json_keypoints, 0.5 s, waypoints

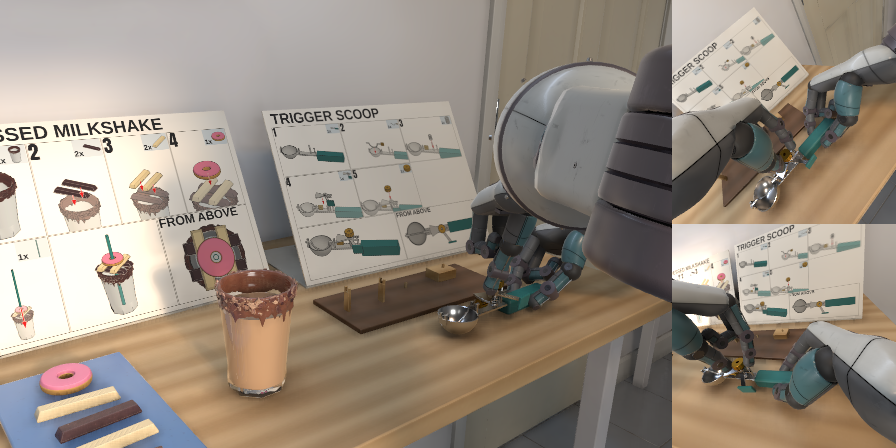R 679 133 18, 9 69 -71, 99 -13 0, 9, tips 24 37 153, 25 78 155, 9 55 78. L 685 215 65, 4 -2 -100, -90 43 -4, 0, tips 6 -46 154, 39 -71 155, 9 -56 87. Camera 223 967 396, 70 -66 -29, -68 -73 2
{"right": {"points": [668.2, 49.3, 103.5, 664.7, 134.6, 18.0, 693.7, 130.8, 17.9], "thumb": [23.9, 36.9, 153.0], "index": [24.6, 77.6, 155.2], "middle": [9.2, 55.4, 78.3]}, "left": {"points": [680.2, 216.7, 184.9, 675.8, 219.0, 64.6, 693.8, 210.3, 65.4], "thumb": [5.8, -45.6, 153.7], "index": [38.8, -70.7, 155.1], "middle": [8.9, -55.7, 86.7]}}

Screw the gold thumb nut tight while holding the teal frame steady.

{"right": {"points": [669.3, 50.3, 96.1, 669.4, 133.9, 9.4, 689.2, 131.2, 9.2], "thumb": [20.9, 48.9, 150.0], "index": [25.3, 64.5, 150.9], "middle": [9.2, 54.7, 78.9]}, "left": {"points": [680.6, 216.0, 182.8, 671.0, 221.6, 62.2, 701.0, 207.1, 63.8], "thumb": [23.3, -35.5, 152.9], "index": [22.6, -81.3, 155.1], "middle": [8.8, -55.8, 85.4]}}
